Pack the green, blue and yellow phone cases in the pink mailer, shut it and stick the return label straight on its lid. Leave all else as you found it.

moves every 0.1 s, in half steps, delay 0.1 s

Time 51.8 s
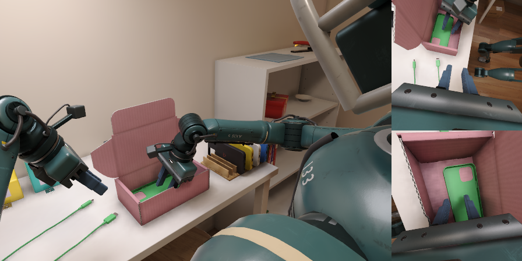C524 R474617400461592509440467573034e568580414 L448582360542584534564500423024e437578280

R500500500498500499500
hold
hold
R504456501500500500497
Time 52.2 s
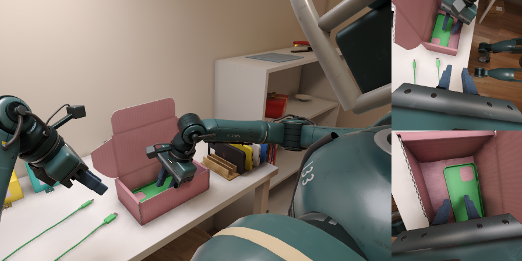C524 R474617400462592509440468573034e567580414 L448582360542584534564500423024e437578280

R512414502500502500494e498466509
R521404506499506502500
R529420516497512503500
R546442532495524506500
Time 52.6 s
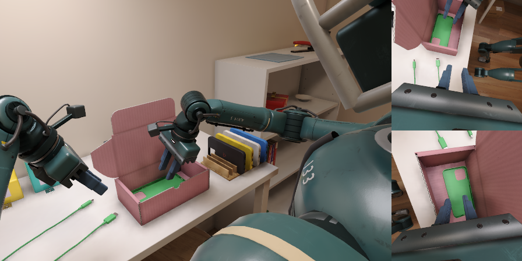C524 R477601401461592509442468575028e567574415 L448582360542584535564500423024e437578280

R563462546492536506500
R579482559490548510500
R586494565488554511500
R591498569487556510500
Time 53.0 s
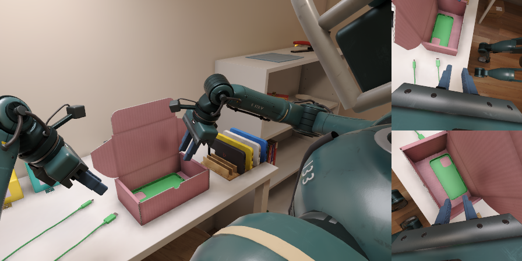C524 R492593412458590516470470590028e580572420 L448582360542584535564500423024e437578280

R591498569487556510500
R592498570487558513500
R592500570487558513500
R591500569487556510500
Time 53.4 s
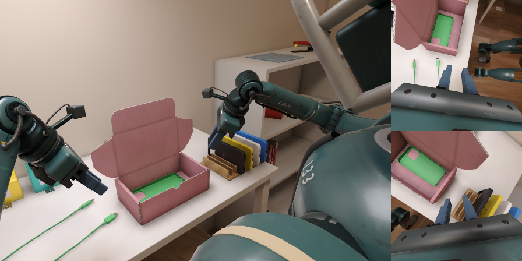C524 R512593427459588525513479597028e601575422 L448582360542584535564500423024e437578280

R591498569487556510500
R592498570488556511500
R594498569488556511500
R594500569486556511500
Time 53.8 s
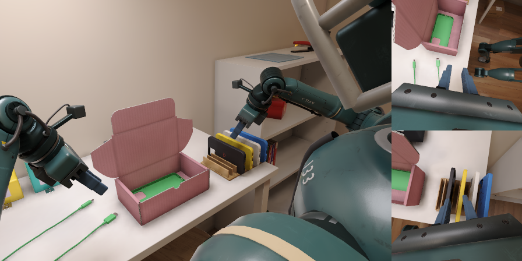C524 R535592444464587534558492581028e624573419 L448582360542584535564500423024e437578280

R588500564488552511500
R554498539493532505500
R516498513499512502500
hold
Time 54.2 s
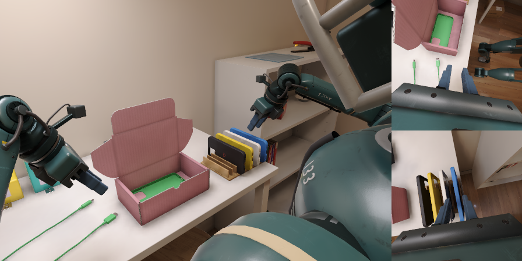C524 R547592452469587537577500564028e633571416 L448582360542584535564500423024e437578280

hold
R494522508
R487542516
R485552519498500499500
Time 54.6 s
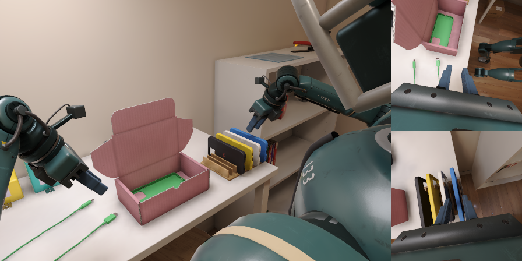C524 R546595454469587538577500564028e632572416 L448582360542584534564500423024e437578280

R485546516500500500480
R490530510
R496514505
hold
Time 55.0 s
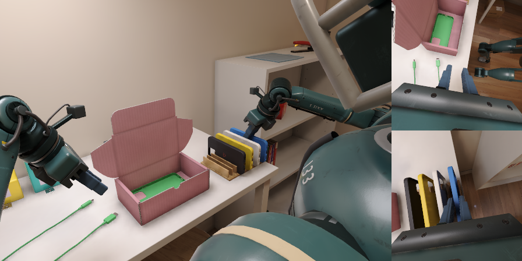C524 R543603457469587538577500564011e630575416 L448582360542584534564500423024e437578280

hold
hold
R501464498500500500497
R504424495500500500497
R507400485500498500497
